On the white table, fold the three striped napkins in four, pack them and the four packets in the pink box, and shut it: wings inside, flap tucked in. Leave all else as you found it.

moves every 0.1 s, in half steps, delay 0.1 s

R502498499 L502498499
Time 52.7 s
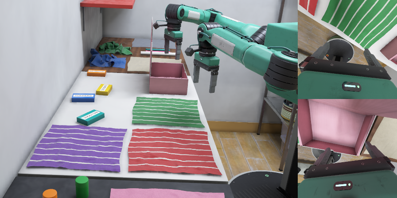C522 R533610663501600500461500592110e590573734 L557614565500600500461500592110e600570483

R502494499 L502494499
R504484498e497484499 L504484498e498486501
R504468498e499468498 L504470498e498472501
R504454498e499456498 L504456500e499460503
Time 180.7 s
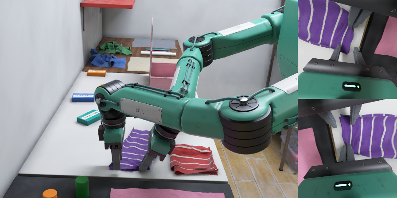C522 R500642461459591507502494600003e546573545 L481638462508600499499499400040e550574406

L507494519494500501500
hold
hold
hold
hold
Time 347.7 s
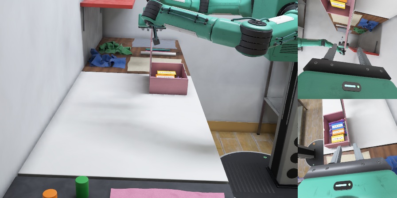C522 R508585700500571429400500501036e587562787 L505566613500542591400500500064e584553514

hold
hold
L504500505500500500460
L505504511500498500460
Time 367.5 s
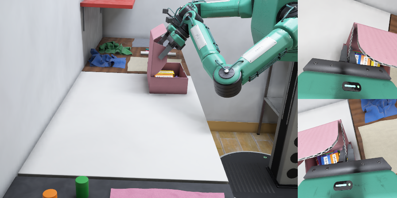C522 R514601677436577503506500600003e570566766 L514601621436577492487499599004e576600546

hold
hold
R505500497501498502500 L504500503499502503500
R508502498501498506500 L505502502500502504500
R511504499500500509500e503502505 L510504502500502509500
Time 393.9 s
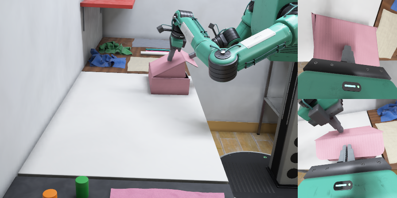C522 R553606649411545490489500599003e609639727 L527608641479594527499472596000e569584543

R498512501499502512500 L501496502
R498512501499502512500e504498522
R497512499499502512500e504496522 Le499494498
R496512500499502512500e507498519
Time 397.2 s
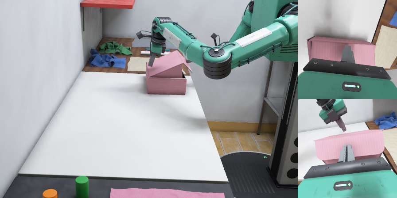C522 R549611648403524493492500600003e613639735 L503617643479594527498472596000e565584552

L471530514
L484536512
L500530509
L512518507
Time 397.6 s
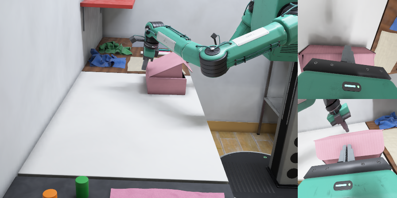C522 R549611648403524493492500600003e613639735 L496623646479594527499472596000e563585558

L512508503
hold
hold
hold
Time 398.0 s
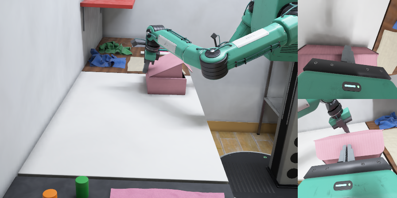C522 R549611648403524493492500600003e613639735 L498626647479594527499472596000e564587558

R498502501499502503500
R494504501500502504500
R488508499500502509500
R487510500501502511500
R488508499500502509500
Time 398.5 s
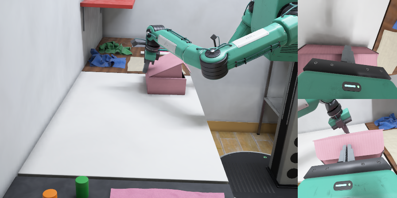C522 R547612648402521494494500600003e613639736 L498626647479594527499472596000e564587558

R488504499499502507500
L503498501
R498500501
hold
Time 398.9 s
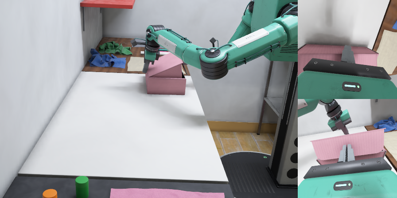C522 R545613648401515495495500600003e613639736 L498626647479594527499472596000e564587558

hold
R496500500
R494502501499500503500
R489502501500500504500
R487504500500500504500
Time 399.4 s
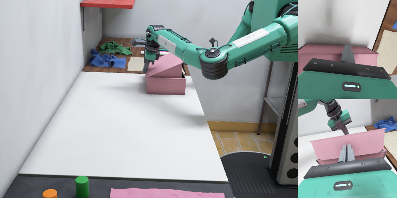C522 R544613648401515495495500600003e613638737 L498626647479594527499472596000e564587558

R487502500e488494503
R489502501499500503500e488494503
hold
hold
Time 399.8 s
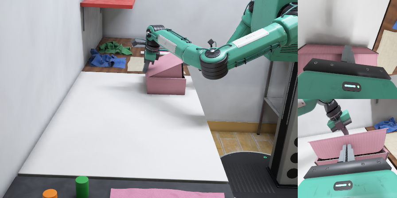C522 R542614648401512495495500600003e612638737 L498626647479594527499472596000e564587558

hold
R498502501
R500506500
R501510502
R501514502
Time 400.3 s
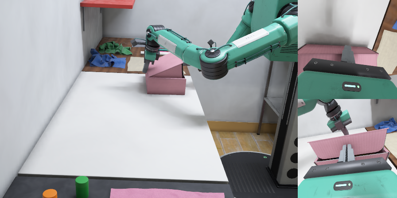C522 R542615648401512495495500600003e612638738 L498626647479594527499472596000e564587558

R501516502
R500516500
R498512501
R498508501
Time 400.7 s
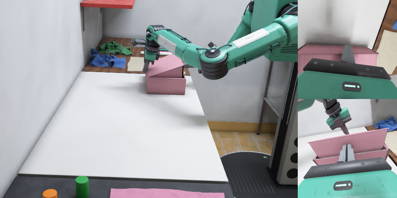C522 R543618648401512495495501600003e613638738 L498626647479594527499472596000e564587558

R498504501
hold
hold
R512500501502502499540 L501496502
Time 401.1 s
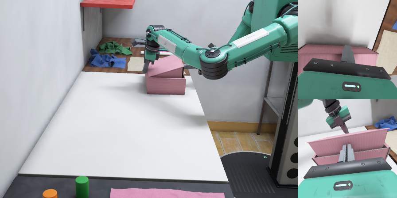C522 R543619648401512495495500600003e614638739 L498626647479594527499472596000e564587558

R526498503502500499540 L498492501
R542496508500496500540e514498520 L501472493
R553496517500492500540e518494538 L507454488
R551496522500488500540 L523450498
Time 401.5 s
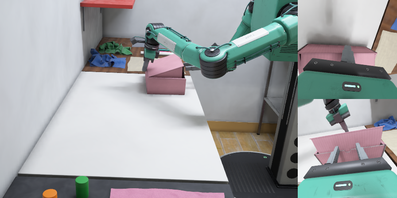C522 R549618649401512493493500600062e616639740 L497622646479594527499472596000e564586557

R543498524500488500537 L540460509
R531500523500488500500 L549466514
R522500518500490500500 L555472513
R515498517500492500500 L560474509
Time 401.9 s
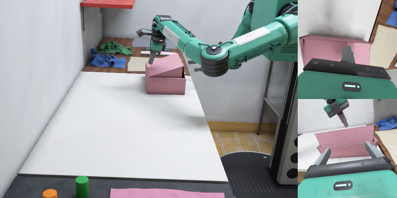C522 R557618654402512485484500599110e621637750 L506614648479594527499472596000e564583555

R511498514500494500500 L562476503
R511498513 L561478501
R510500511501496502500 L563480502e504496485
R509498514501494502500 L564484504
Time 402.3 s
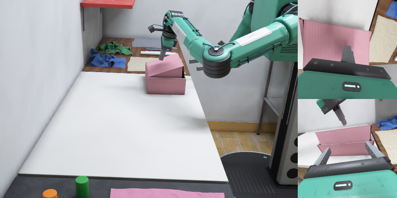C522 R559618657403512481481500598110e623634757 L519610649478594527499472596000e565584552

R509498518500492500500e498478537 L562488503
R509498514e497480530 L552492501
R507500510500496500500 L538494501
L521498501
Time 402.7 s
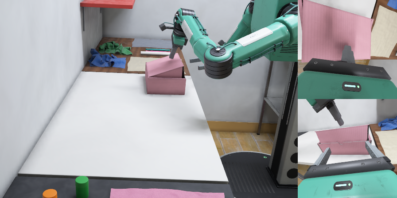C522 R561618660404512476476500597110e623631763 L531607649478594527499472596000e566584549

hold
L502498499
hold
hold
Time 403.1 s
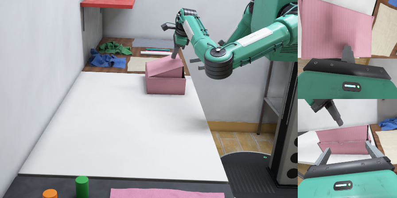C522 R561619661404512476475500597110e624630765 L532607649479594527498472596000e566584549

hold
L503502501
L504506500
L506508499
L506510499
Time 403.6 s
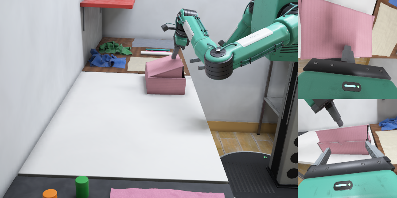C522 R561618661404512476475500597110e624630765 L532608649479594527499472596000e566584549

L506510499
L504508500
L506510499
L506512499
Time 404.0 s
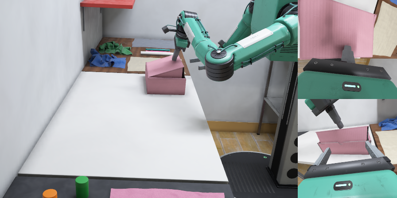C522 R561618661404512476475500597110e624630765 L533610649479594527499472596000e567585548

L506512499
L504512500
L504512500
L504512500
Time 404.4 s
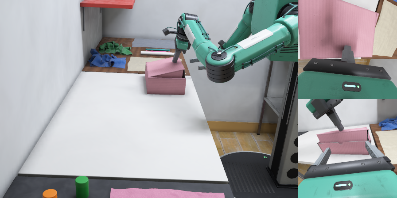C522 R561618661404512476475500597110e624630765 L534613649479594527499472596000e568587548

L504512500
L504510500
L504510500
L504510500
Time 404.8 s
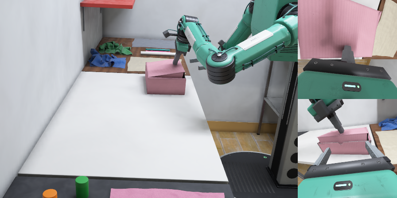C522 R561618661404512476475500597110e624630765 L535616649479594527499472596000e569588548

L504510500
L504510500
L504512500
L504512500
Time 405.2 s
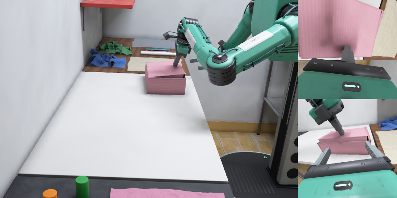C522 R561618661404512476475500597110e624630765 L535618649479594527499472596000e569589548

L503510501
L502510499
L502510499
L502512499
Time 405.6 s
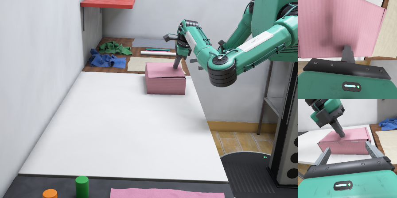C522 R561618661404512476475500597110e624630765 L535621649479594527499472596000e570591547

L502512499
L502510499
hold
hold
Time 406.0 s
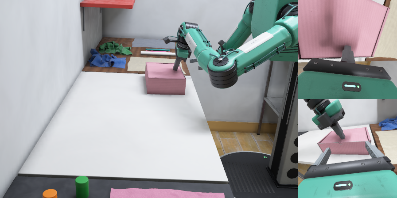C522 R561618661404512476475500597110e624630765 L535623649479594527499472596000e571592547

L502492499
L502482499
L503468496
L502460495
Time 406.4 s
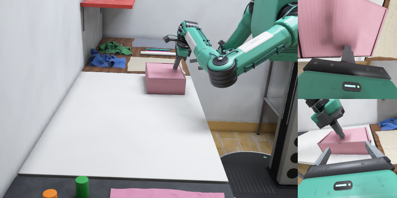C522 R561619661404512476475500597110e624630765 L535619649479594527499472596000e570591547

L502458490
L504462485
L504470485e497480486
L504478489
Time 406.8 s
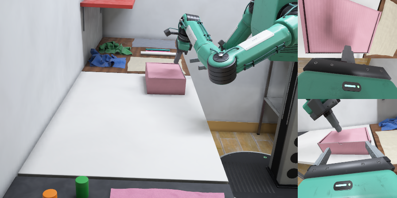C522 R561618661404512476475500597110e624630765 L536612647479594527498472596000e569588546

L504486494
hold
hold
hold
L503484488500500500540
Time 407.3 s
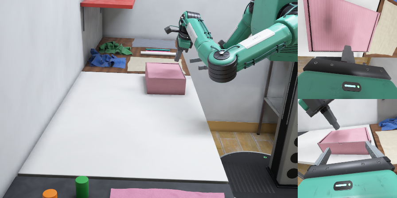C522 R561618661404512476475500597110e624630765 L536610646479594527499472596000e569585545

L504466471500500500540
L505450451500500500540
L508446434500500500540
L507452419500500500540
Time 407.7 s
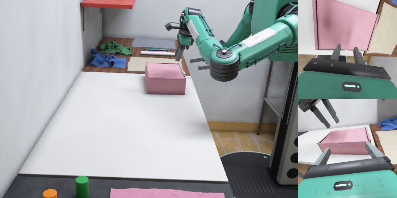C522 R561618661404512476475500597110e624630765 L536604640479594527499472596048e570582540

L508462412500500500540
L509470409500500500522
L510474406
L510478406
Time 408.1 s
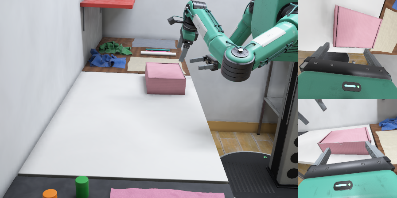C522 R561618661404512476475500597110e624630765 L538595619479594527499472596110e582576521

L510484406
L508488407
L509490409e572476438
R501498502 L508494425e559476453
